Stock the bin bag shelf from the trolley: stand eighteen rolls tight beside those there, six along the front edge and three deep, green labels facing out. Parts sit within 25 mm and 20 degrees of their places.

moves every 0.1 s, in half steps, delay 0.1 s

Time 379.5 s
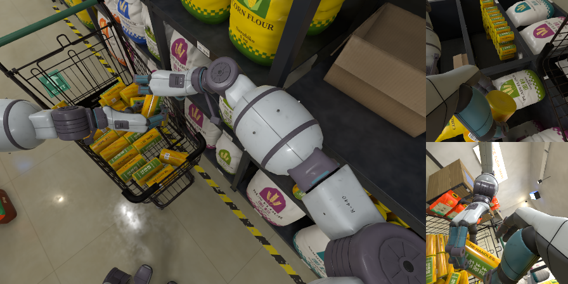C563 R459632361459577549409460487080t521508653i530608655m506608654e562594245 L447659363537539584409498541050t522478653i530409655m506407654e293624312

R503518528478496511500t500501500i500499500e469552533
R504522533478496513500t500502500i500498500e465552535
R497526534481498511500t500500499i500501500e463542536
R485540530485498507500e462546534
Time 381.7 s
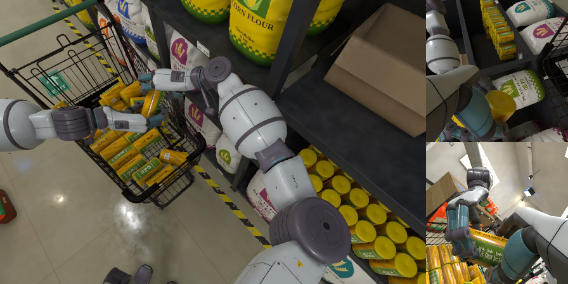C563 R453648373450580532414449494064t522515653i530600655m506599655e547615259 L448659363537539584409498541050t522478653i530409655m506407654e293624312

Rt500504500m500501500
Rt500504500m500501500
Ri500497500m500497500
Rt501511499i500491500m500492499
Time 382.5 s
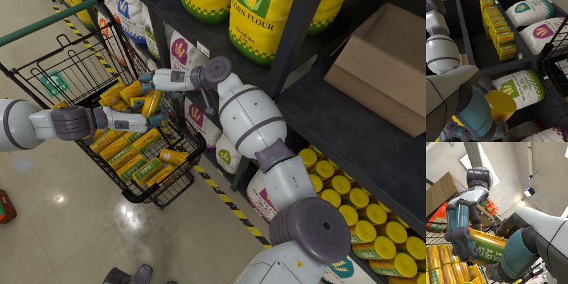C563 R453648373450580532414449494054t521522653i530597655m506595655e547615259 L448659363537540584409498541049t522478653i530409654m506407654e293624312

Rt502523496
hold
hold
Lt500489498i500507499m500504499
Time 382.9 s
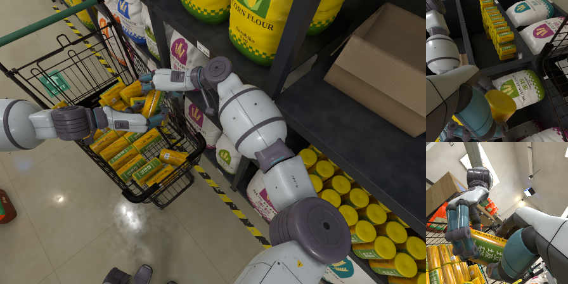C563 R453648373450580532414449494051t521523653i529595655m505593654e547615259 L448659363537540584409498541049t522478653i530410654m506406654e293624312

Lt500499500i500500501m500501500
L499498498t500501500i500499500m500499500
hold
L499498498t500500499i500500499
Lt499500500i500499500m500500499
L499498498t500503500i500495500m500496500
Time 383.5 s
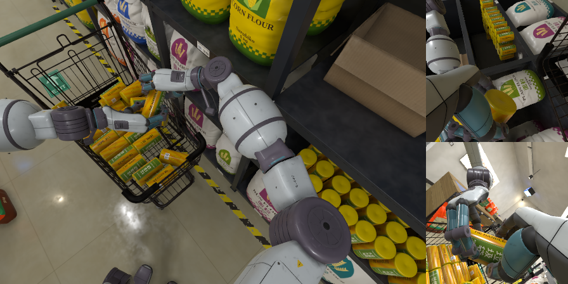C563 R453648373450580532414449494051t522522653i529595655m505594655e547615259 L447658363537539584409498541055t522481653i530407654m506404654e293624312

Lt500507500i500489500m500492500
R500498500 Lt500511500i499486500m500487500
L499500498t500512500i499488500m500488500
L498500497t500510500i500490500m500489500
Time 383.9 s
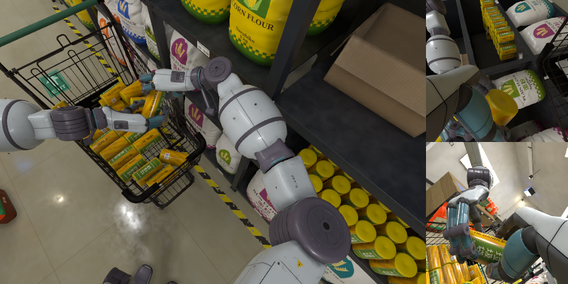C563 R453648373450580532414449494051t522522653i529595655m505594655e547615259 L447658363537539584409498541075t522489653i530395655m505393654e293624311

Rt500523495i500488498 L499498494m500495500
L491490477
R503498498500502500500 L481480458
R516500488501510497500 L470470434
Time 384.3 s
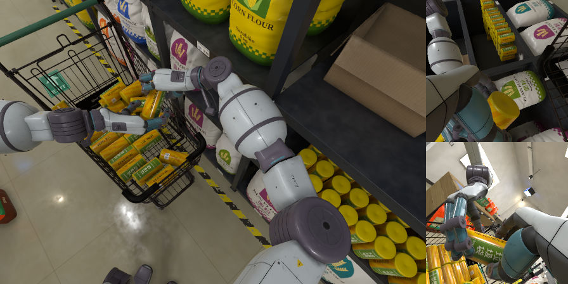C563 R453648373450580532414449494051t522522653i529594655m505594655e547615259 L446657359537539584409498541089t522497653i530388655m505386654e292623311

R535504477502518492500 L461460416
R558506465503530486500e566462432 L445460409
R574510456503538482500e578440416 L432468422
R582516450504542479500e575422411 L420498476
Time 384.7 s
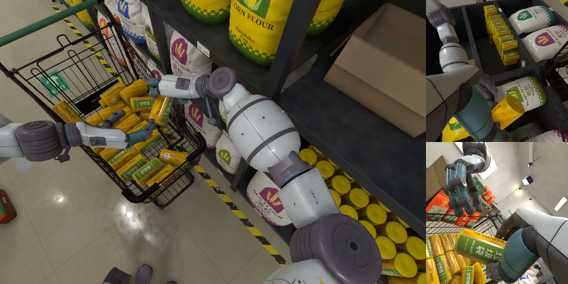C563 R465650367465584543410457511051t522522653i529594655m505594655e559608246 L434649341537539584409498541090t522497653i530387655m505386654e278614301

R582522450505544478500e565404419 L416528532
R566520462503536482500 L431536549
R542518477502522487500 L457526533
R529510487502514492500e511450484 L476512522500498500500
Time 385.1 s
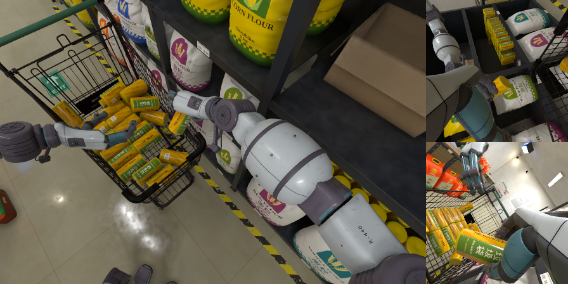C563 R479655359488585551411468533051t522522653i529594655m505594655e569590233 L420654346537539584409498541090t522497653i530387655m505386654e269603292

R529510487500514493500e508458486 L480510517
R528510485500514493500e504452491 L480510514
R524506486500514493500e501438497 L480508514
R523508484500512493500e502456492 L480510514
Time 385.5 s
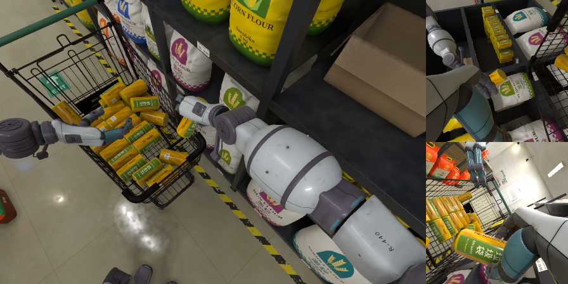C563 R486657356498585553414472542051t522522653i529594655m505594655e570580231 L416656350536539584408498540090t522497653i530387655m505386654e267601290

R525514483500514493500e512508477 L480512514
R533516480501518490500e518564456 L480510514
R542524477500522488500t499523495e518588449 L483512510
R546518479504522488500e515576451 L484506512
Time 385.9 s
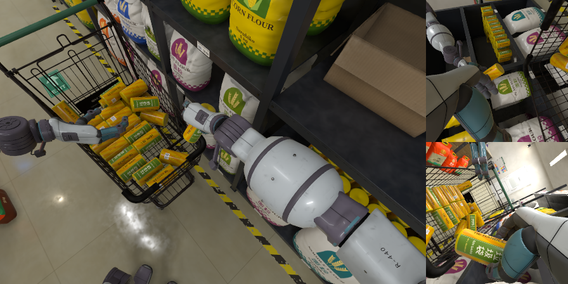C563 R491661353508585552417477551051t522522653i529595655m505594655e573584226 L413658352536539584408499540090t522497653i530387655m505386654e266599289

R542524477503522486500 L482508513
R556536469503530482500 L486508511
R576546459504542476500
R592564451504550472500
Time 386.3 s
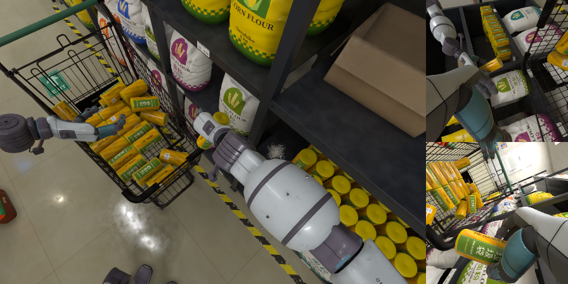C563 R506669346532581549430486570051t521523653i529594655m505594655e575604213 L409660355536539584408498540090t522497653i530387655m505386654e265597288

R597568448506550471500e494568459
R595572452505548469500e491556473
R591576454502548468500e487556487
R589582453502548468500e483558499
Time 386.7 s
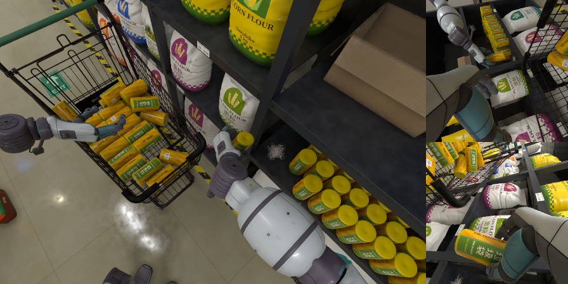C563 R529683335563570534457495590051t521523653i529595655m505594655e574617206 L410659354536539584408498540090t522497653i530387655m505386654e265597288

R588586456502546468500e480558505
R587588459500544469500e475558513
R585594458499544471500e472560519
R585594463500540472500e470558523
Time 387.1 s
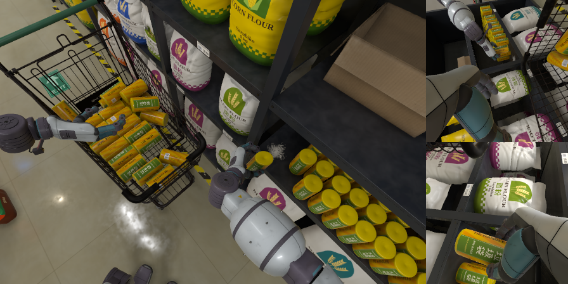C563 R546699327582556513485499599051t521523653i530595655m505594655e571626207 L410659355536539584408498540090t522497653i530387655m505386654e265597288

R588588472501536474500e470552523
R587566494499524482500e477534521
R584544515497512490500e489512516
R571524525e497500511
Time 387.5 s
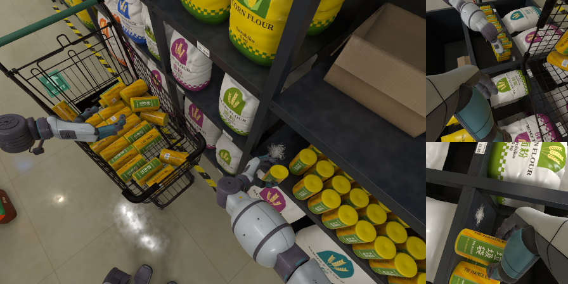C563 R565714323590543494507500600051t521523653i530595655m505594655e565636210 L410660355536539584408498540090t522497653i530387655m505386654e265597288

R556514522e500496507
R533510513e500496504
hold
hold
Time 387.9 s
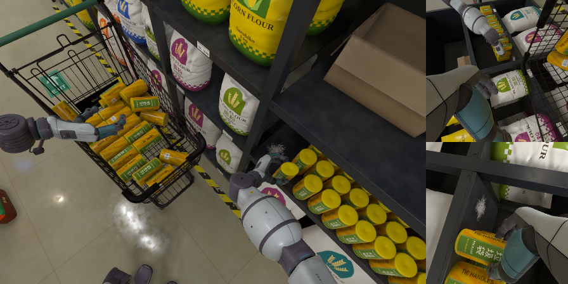C563 R576717327590542493508500600051t521523653i530595655m505594655e565636213 L410659355536539585408498540090t522497653i530387655m505386654e265597288

hold
hold
R514502501499496498500
R528504500498494497500
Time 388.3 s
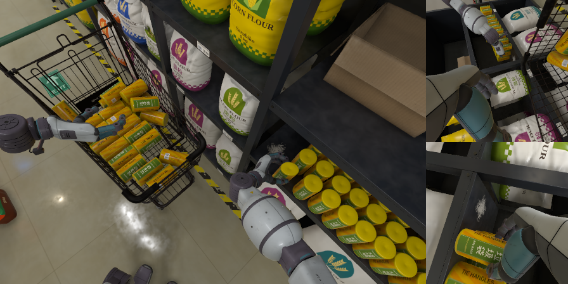C563 R576717327590542493507501600051t521523653i530595655m505594655e565636212 L410659355536539584408498540090t522497653i530387655m505386654e265597288

R537504499496494498500
R536506502497494499500
R529510501
R518514499500498500500
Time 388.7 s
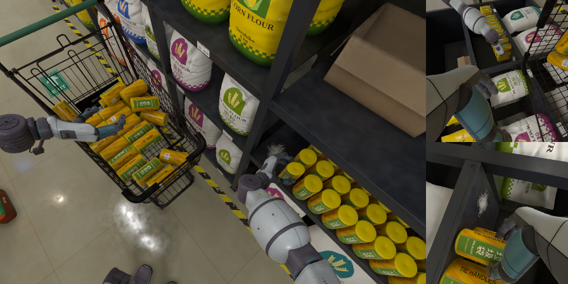C563 R584719327591541496503502600051t521523653i530595655m505594655e566635210 L410659355536539584408498540090t522497653i530387655m505386654e265597288

R507508500
hold
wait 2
Rt501517497i500491499m501492498
Rt500506499i500497499m500497499
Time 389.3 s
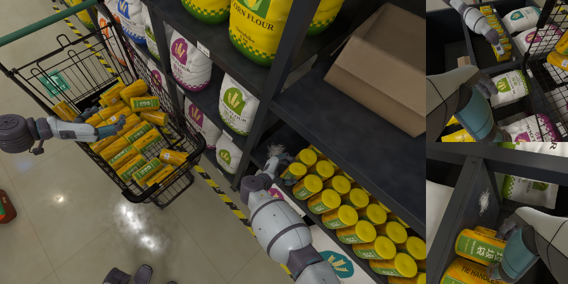C563 R585720327591541497502502600052t520522653i529594654m505594655e566635210 L410660354536539584408498540090t522497653i530387655m505386654e265597288

Rt500499500i500501500m500501500
hold
Ri500501500m500501500
Rt500501500i500501500m500501500
Rt501499500i500503500m500503500
Rt501495500i500506500m500506500
Rt502491500i500510500m501510500
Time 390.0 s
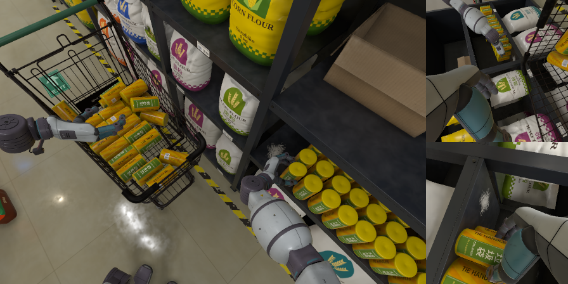C563 R585720327591541497502502600061t520518653i529599654m505598655e566635210 L410659354536539584408498540090t522497653i530387655m505386654e265597288

R500500500t502487500i500511500m501510500
Rt501493500i500506500
Ri500501500m500505499
R497500499t500501500
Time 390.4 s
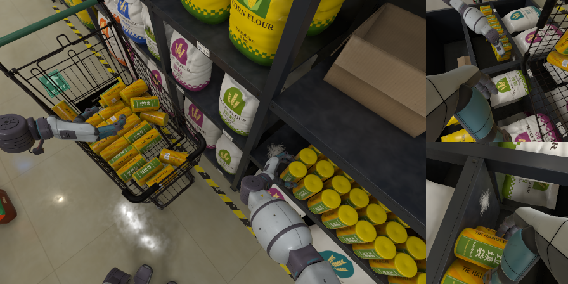C563 R585720327591541497502502600081t522507653i529609655m506608655e566635210 L410659355536539584408498540090t522497653i530387655m505386654e265597288

R483494499
R461486498m500499500e500496504
R431476497e499498510
R409470496m500498500e494504513
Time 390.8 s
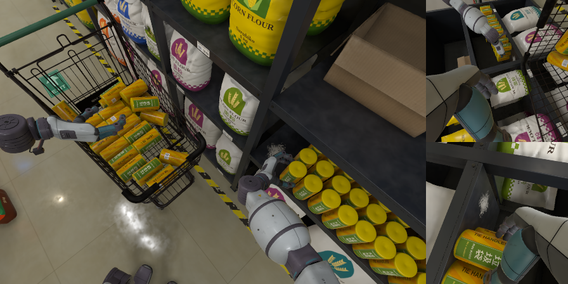C563 R579718326591541497502502600081t522508653i529608655m506610654e566634211 L410659355536539585408498540090t522497653i530387655m505386654e265597288

R392464483e495508510
R385456469e496506505
R390456445e499506491
R403452428e503504482
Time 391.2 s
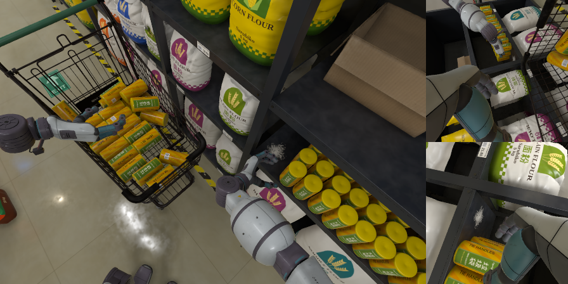C563 R556710321591541498502502600080t522508653i529608655m506609654e565636211 L410660355536539584408498540090t522497653i530387655m505386654e265597288

R417456424e504504479
R427464434e501506486
R444468450e499506494
R458480462e496506498
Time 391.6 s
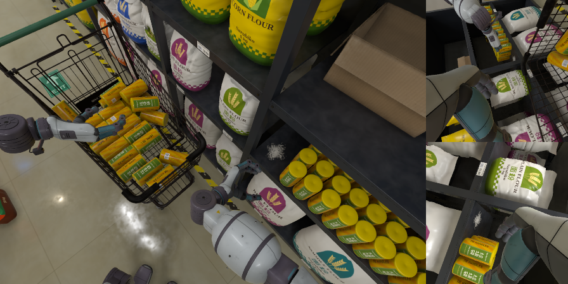C563 R540702308591541498501502600080t522508653i529608655m506609654e566636207 L410659354536539585408498540090t522497653i530387655m505386654e265597288

R478490478
hold
hold
hold
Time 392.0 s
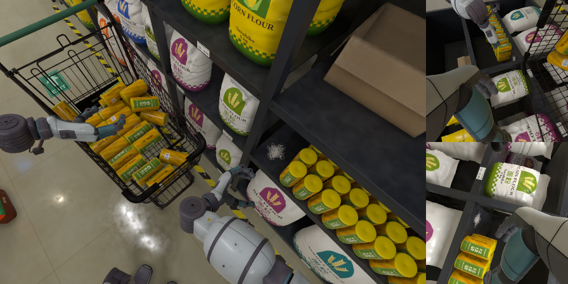C563 R535699303591541497502502600080t522508653i529608655m506609654e566637207 L410660354536539584408498540090t522497653i530387655m505386654e265597288

hold
hold
hold
hold
